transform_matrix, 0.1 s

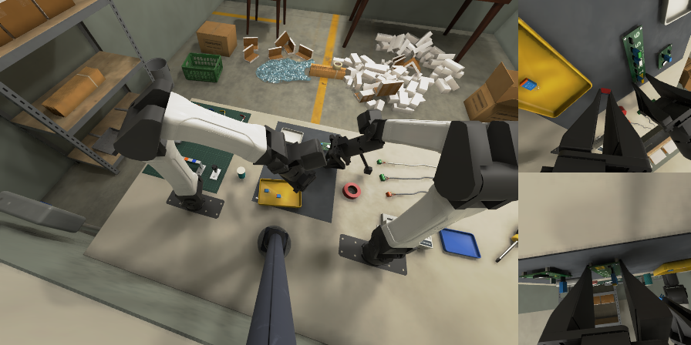R 349 -127 835, -4 70 -71, -100 -7 -1, 39. L 239 -2 903, 36 -36 -86, 74 -46 50, 11. Camera -97 19 1448, 47 14 -87, 28 -96 0
right matrix: 0.054 -0.998 -0.042 0.349 -0.713 -0.068 0.698 -0.127 -0.699 -0.008 -0.715 0.835; gripper: 0.039
left matrix: 0.573 0.738 0.356 0.239 0.813 -0.456 -0.363 -0.002 -0.105 0.498 -0.861 0.903; gripper: 0.011

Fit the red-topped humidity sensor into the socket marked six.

right matrix: 0.056 -0.997 -0.043 0.349 -0.711 -0.070 0.700 -0.127 -0.701 -0.009 -0.713 0.835; gripper: 0.029
left matrix: 0.669 0.624 0.405 0.255 0.739 -0.614 -0.277 -0.002 0.076 0.484 -0.872 0.910; gripper: 0.001
